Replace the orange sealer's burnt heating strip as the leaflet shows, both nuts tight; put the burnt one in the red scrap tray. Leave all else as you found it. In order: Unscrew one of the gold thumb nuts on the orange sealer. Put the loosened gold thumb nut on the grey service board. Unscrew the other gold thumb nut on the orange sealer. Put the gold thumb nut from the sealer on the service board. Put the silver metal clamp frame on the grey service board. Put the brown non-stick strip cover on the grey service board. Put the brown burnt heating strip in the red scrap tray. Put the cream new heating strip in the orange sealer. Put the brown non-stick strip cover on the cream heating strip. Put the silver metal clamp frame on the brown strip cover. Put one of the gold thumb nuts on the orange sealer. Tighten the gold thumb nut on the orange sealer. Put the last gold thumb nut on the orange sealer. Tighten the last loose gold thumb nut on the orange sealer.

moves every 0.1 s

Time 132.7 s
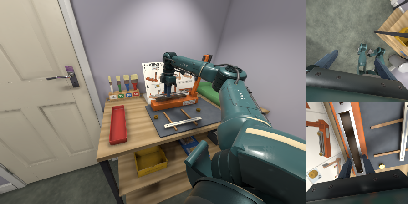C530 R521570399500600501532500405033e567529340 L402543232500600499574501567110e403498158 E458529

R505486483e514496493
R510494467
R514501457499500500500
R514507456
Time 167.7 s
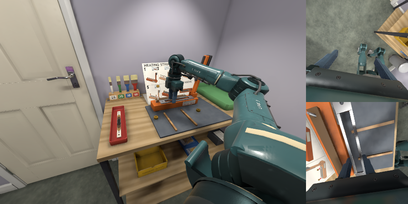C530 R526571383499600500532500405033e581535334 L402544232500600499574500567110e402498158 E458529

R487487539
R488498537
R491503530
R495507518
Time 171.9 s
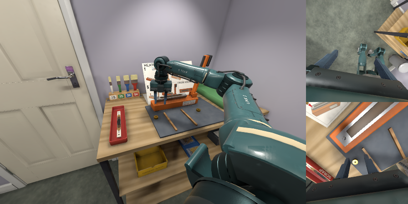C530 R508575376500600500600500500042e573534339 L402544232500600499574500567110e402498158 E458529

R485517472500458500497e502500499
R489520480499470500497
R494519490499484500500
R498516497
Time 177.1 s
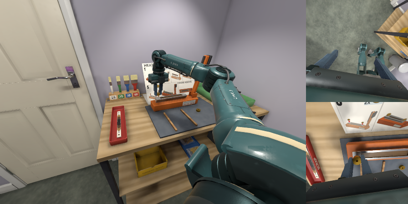C530 R506569395500600500588500547023e560529343 L402544232500600499574500567110e402498158 E458529

R500504499
R500504500
R501504500
R501505500
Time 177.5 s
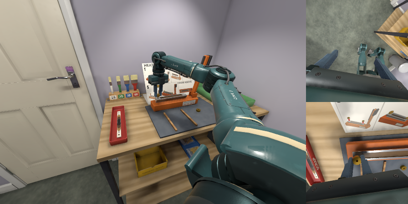C530 R506571394500600500588500547023e560530343 L402544232500600499574500567110e402498158 E458529

R500505500
hold
hold
hold
R500503500
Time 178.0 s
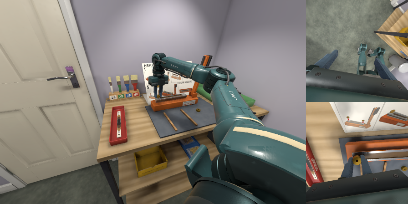C530 R506572394500600500588500547023e560531343 L402544232500600499574500567110e402498158 E458529

R500505500500504500500
R500504500500523500500
R500502500500544500500
R500502500500554500500e501497499
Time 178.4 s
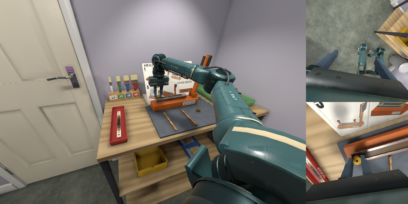C530 R506573394500600500599500515023e560531343 L402544232500600499574500567110e402498158 E458529

R500502499500556500500
R499502499500556500500
R499502499500556500500
R499502500500556500500
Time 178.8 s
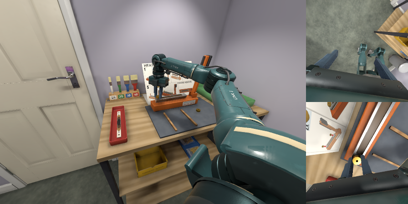C530 R506573394500600500578500438023e560530343 L402544232500600499574500567110e402498158 E458529

R499502500500557500500
R499502500500556500500e500497499
R499502500500556500500
R499502500500557501500
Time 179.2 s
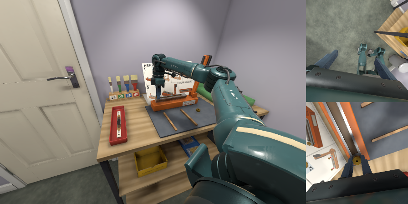C530 R506573394500600500506500400023e560529343 L402544232500600499574500567110e402498158 E458529

R499502500500556501500
R499502500500556500500
R499502500500555500500e500496499
R499502500500556500500
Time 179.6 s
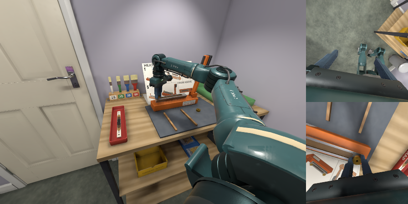C530 R506573394500600500430500429023e561529343 L402544232500600499574500567110e402498158 E458529

R499502500500556500500
R499502501500556500500
R499502501500557500500
R499502501500555500500
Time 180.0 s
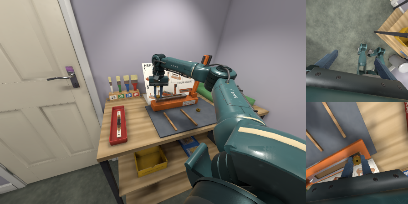C530 R506573394500600500400500504023e560529343 L402544232500600499574500567110e402498158 E458529

R499502501500556500500e500497499
R499502501500556500500
R500502501500553500500
R500502500500539500500
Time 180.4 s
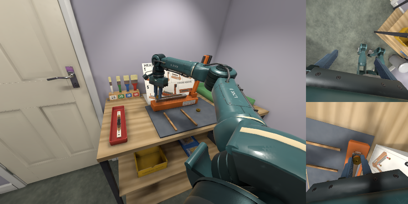C530 R506573394500600500435500576023e560528343 L402544232500600499574500567110e402498158 E458529

R500502500500523500510
R500502500500511500508
hold
hold
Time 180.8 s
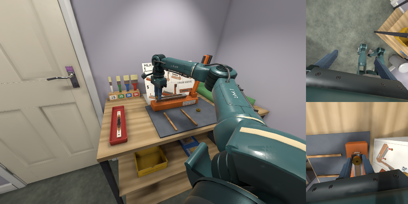C530 R506574394500600500453500588031e560528342 L402544232500600499574500567110e402498158 E458529

hold
hold
R500499500500477500500
R500498500500453500500
R500498501500443500500e499499500
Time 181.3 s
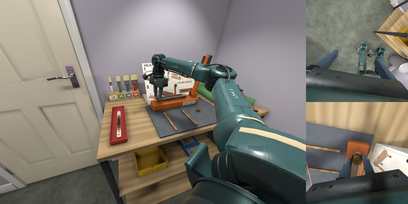C530 R506573394500600500426500567031e560528343 L402544232500600499574500567110e402498158 E458529

R500499501500443500500
R500500500500443500500
R500501500500442500500
R500500500500443500500
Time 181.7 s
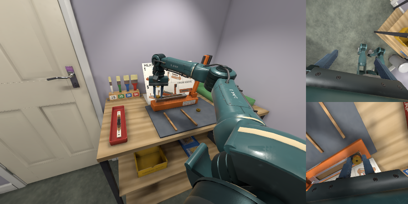C530 R506573394500600500401500488031e560529343 L402544232500600499574500567110e402498158 E458529

R500500500500443500500e501499499
R500500500500444500500
R499499500500442501500
R500500500500443500500
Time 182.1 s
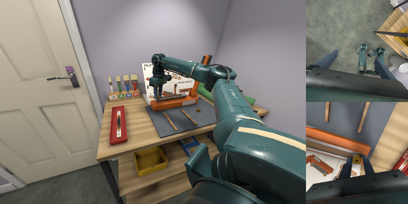C530 R506573394500600500444500417031e560529343 L402544232500600499574500567110e402498158 E458529

R501501500500442500500
R500500500500443500500
R500500500500443500500e500499500
R500500500500442500500
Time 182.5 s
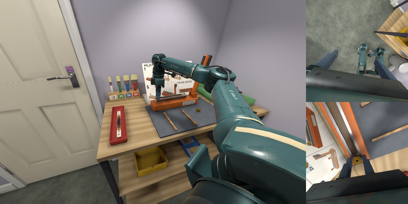C530 R506573394500600500526500403031e561530343 L402544232500600499574500567110e402498158 E458529

R500500500500442500500
R500500500500442500500
R500500500500443500500
R500500500500444500500e499497500
